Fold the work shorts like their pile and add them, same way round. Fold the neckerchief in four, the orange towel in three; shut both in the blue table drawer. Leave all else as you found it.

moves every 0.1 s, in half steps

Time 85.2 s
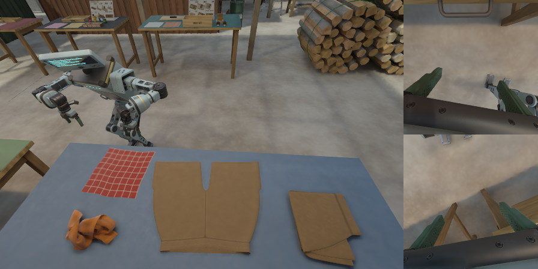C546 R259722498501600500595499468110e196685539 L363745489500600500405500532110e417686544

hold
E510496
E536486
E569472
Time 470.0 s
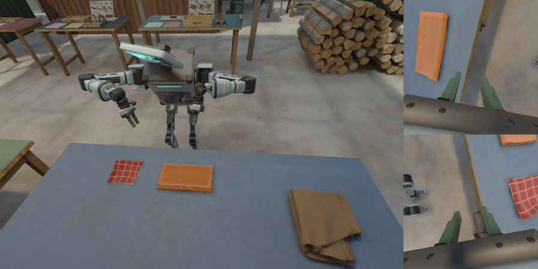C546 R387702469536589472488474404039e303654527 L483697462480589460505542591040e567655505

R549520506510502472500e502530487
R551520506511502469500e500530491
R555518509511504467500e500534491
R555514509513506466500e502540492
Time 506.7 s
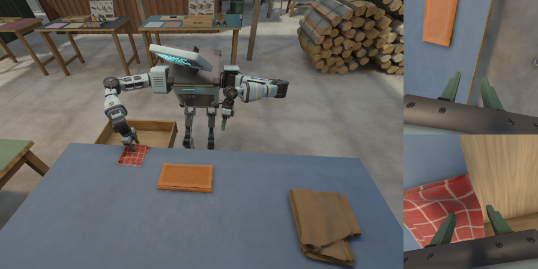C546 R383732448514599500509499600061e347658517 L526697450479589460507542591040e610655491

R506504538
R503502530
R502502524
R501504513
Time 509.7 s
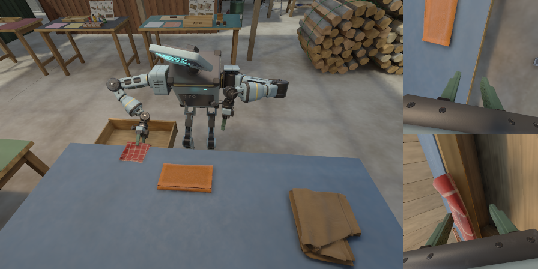C546 R385739453492543410504590543072e338673543 L526697450479589460507542591040e610655491

hold
hold
R500494496498500501500
R501488493497500502489e501492490
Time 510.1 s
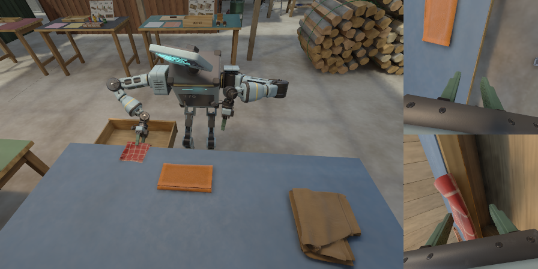C546 R385739453492543410504590543072e338673543 L526697450479589460507542591040e610655491

R501486493
R499488494500500500480
R500490496
R500488496500500500489
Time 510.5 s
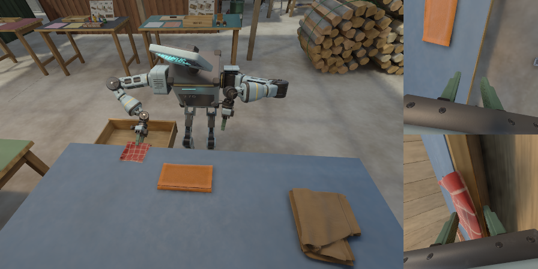C546 R385735451492542410504591542042e338671543 L526697450479589460507542591040e610655491

R499490498
R499494503500500500491
R500496504
R502496503500500500491
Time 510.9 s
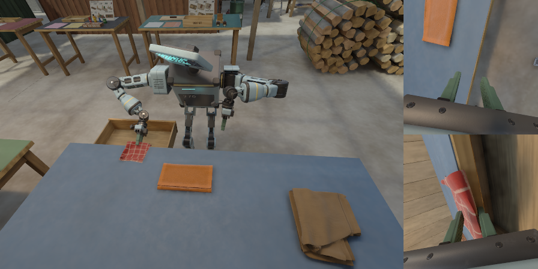C546 R385734452492542410504591542022e338671544 L526697450479589460507542591040e610655491

R502496503
R500496504500500500491
R500496504
R499496503
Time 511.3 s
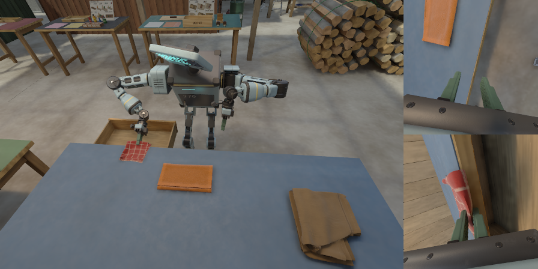C546 R385733453492542410504591542011e338671546 L526697450479589460507542591040e610655491

hold
R500498500
R500500500500500500494
R500500500500500500494
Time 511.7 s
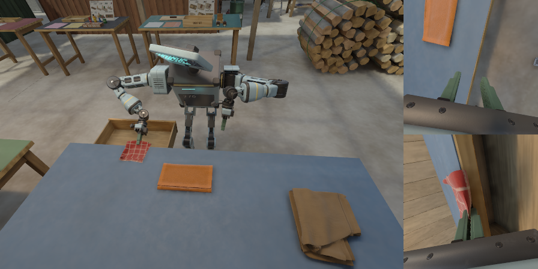C546 R385733453492542409503591542003e338671546 L526697450479589460507542591040e610655491

hold
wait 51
R499490498507500501500
R498478497515500498500
R498464497521500497500
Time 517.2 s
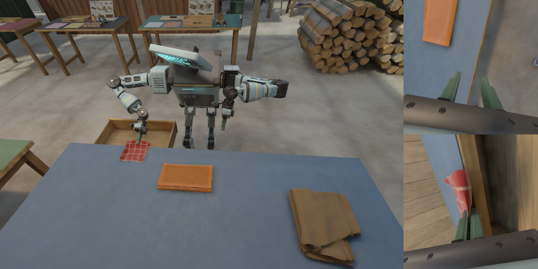C546 R385731452492547412504588546003e338671548 L526697450479589460507542591040e610655491

R497452495526500497500
R495442496529500498500
R495440498529500498500
R491440500529500498500
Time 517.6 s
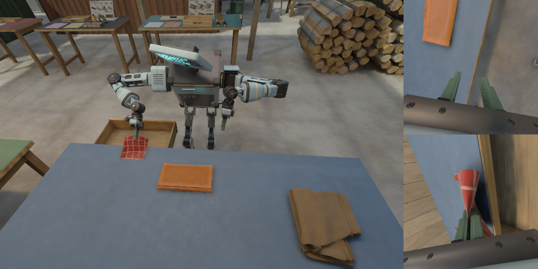C546 R383718452493563423505578563003e338669552 L526697450479589460507542591040e610655491

R486438503529500498500
R479440512526500497500
R470444519521500497500
R461452529517500497500
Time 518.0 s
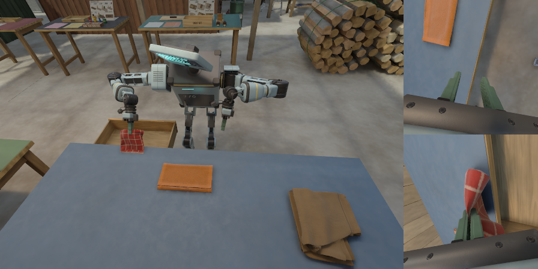C546 R379705454494576436506565576003e338667553 L526697450479589460507542591040e610655491

R456460536512500498500
R446474538511500499500
R438488537512502500500
R435500535508502502500
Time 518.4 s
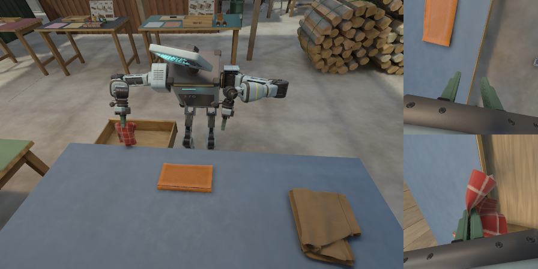C546 R367699462495582443507557582003e338675561 L526697450479589460507542591040e610655491

R434508533504502502500
R433514531504502502500e510538542
R433518528504504502500e511528535
R434524526503504505500e512528533
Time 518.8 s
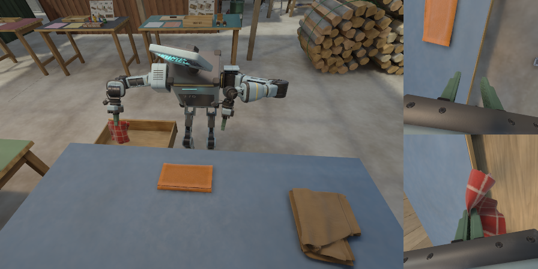C546 R353701469493583445507555583003e340683570 L526697450479589460507542591040e610655491

R434526526503502505500e512526530
R437532522
R441540517502502503500
R446550514
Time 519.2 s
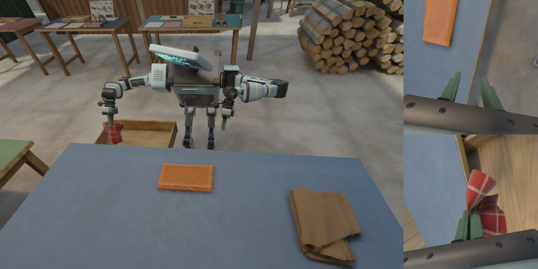C546 R340707473491584446507554584003e343688576 L526697450479589460507542591040e610655491

R453556510501502502500
R460562507499502503500
R464564505500502504500
R473554501
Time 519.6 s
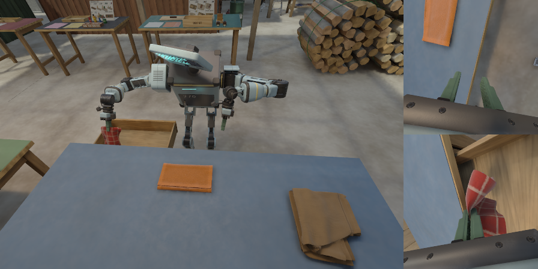C546 R330720475488584447507554584003e345692580 L526697450479589460507542591040e610655491

R482540501
R491522500
R497508499
hold
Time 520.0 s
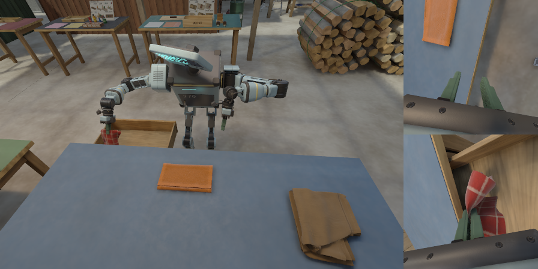C546 R327727475487584447507554584003e346693580 L526697450479589460507542591040e610655491

hold
hold
hold
hold
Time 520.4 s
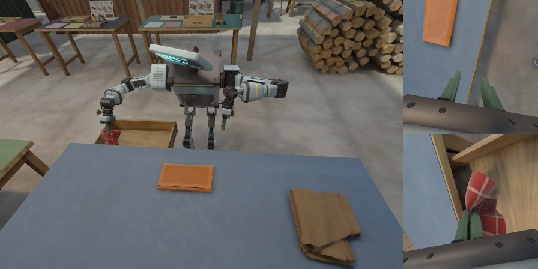C546 R327727475487584447507554584003e345693580 L526697450479589460507542591040e610655491

hold
hold
hold
hold
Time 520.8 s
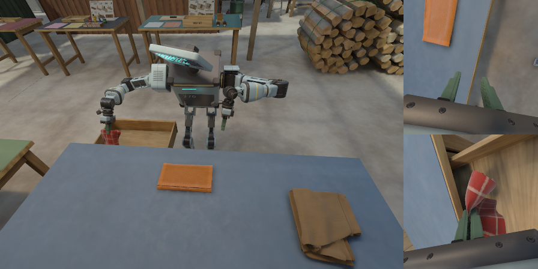C546 R327727475487584447507554584003e345693580 L526697450479589460507542591040e610655491

hold
hold
hold
hold
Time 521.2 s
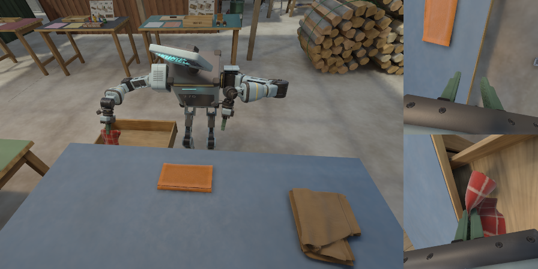C546 R327727475487584447507554584003e345693580 L526697450479589460507542591040e610655491

hold
hold
hold
hold
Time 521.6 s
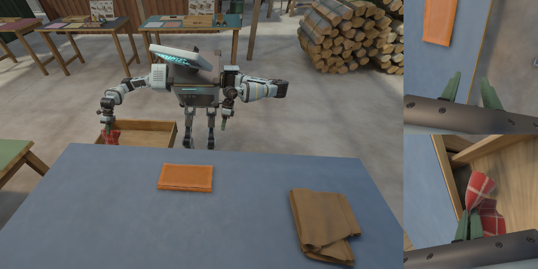C546 R327727475487584447507554584003e345693580 L526697450479589460507542591040e610655491

hold
hold
hold
hold
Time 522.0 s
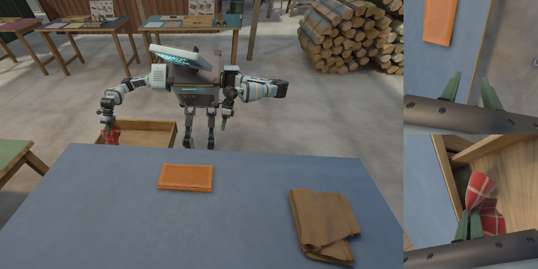C546 R327727475487584447507554584003e345693580 L526697450479589460507542591040e610655491

R498500497507502501500
R498500492515502498500
R499500489526500497500
R499500487534500495500
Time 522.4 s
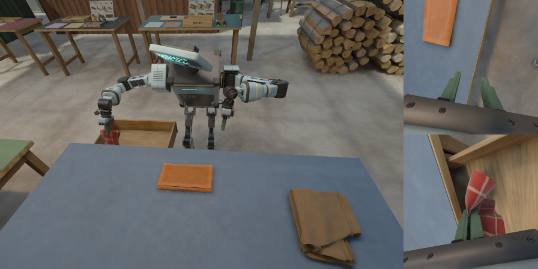C546 R326727473488591460508541591003e342687574 L526697450479589460507542591040e610655491

R498500485536500495500
R498500488536500495500
R499502489535500496500
R498502492535500496500
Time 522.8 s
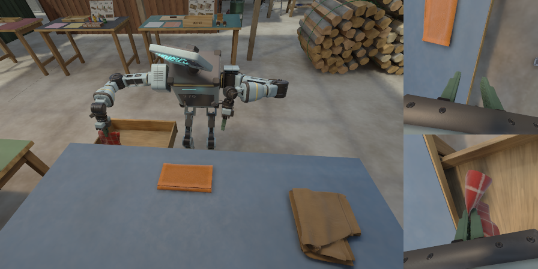C546 R326728471491598482509519598003e338672558 L526697450479589460507542591040e610655491

R498502492536500495500
R498502492536500495500
R499502494536500498500e514456419
R499502494534500499500
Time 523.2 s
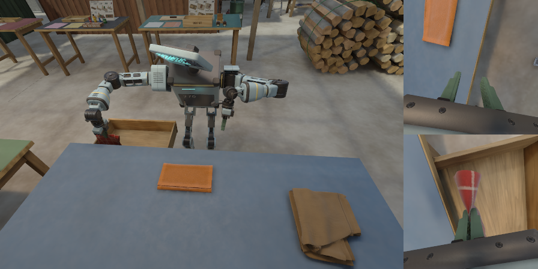C546 R326728469494599509509491599003e339660540 L526697450479589460507542591040e610655491

R500504496529500498500
R499502498520500498500
R500502500509500500500
R500500500503500501500
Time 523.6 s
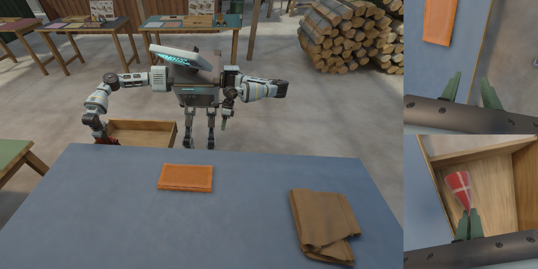C546 R326729468495597524509476597003e342657529 L526697450479589460507542591040e610655491

R500500500
hold
hold
hold
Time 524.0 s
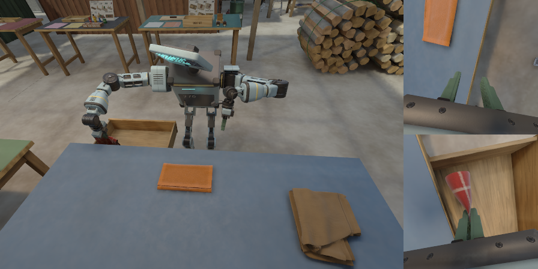C546 R326729468495597525509476597003e343657528 L526697450479589460507542591040e610655491

hold
hold
hold
hold
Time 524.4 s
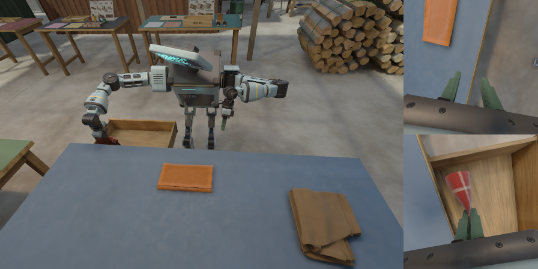C546 R326729468495597525509476597003e342657528 L526697450479589460507542591040e610655491

hold
hold
hold
hold
hold
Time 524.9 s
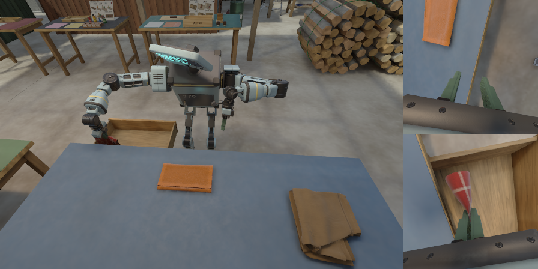C546 R326729468495597525509476597003e342657528 L526697450479589460507542591040e610655491

hold
R499504494
R498510488499500498500
R499516482497500499500
R499522482494500501500
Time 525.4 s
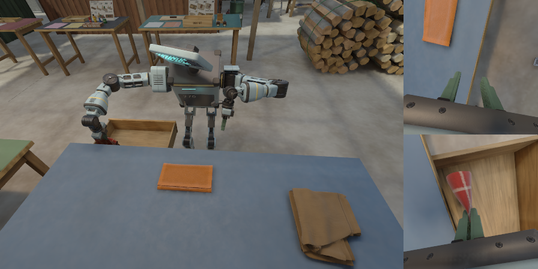C546 R326731466495597524509477597003e343657526 L526697450479589460507542591040e610655491

R500526491489500501500
R500528504487498501500
R501526518487498501500
R501520522484500500500
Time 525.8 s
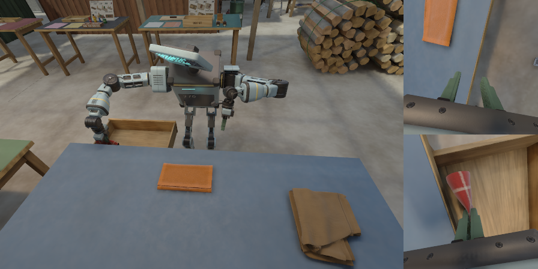C546 R326737466494599515508485599003e341659531 L526697450479589460507542591040e610655491

R502516524484500500500
R504514528485500502500
R504514528485500502500
R504512528484500500500
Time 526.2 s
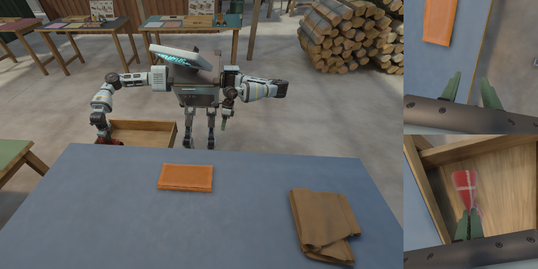C546 R326740472493600503509497600003e338665544 L526697450479589460507542591040e610655491

R503514526484500500500
R503514526485500502500
R503516526485500502500
R505518525487500501500
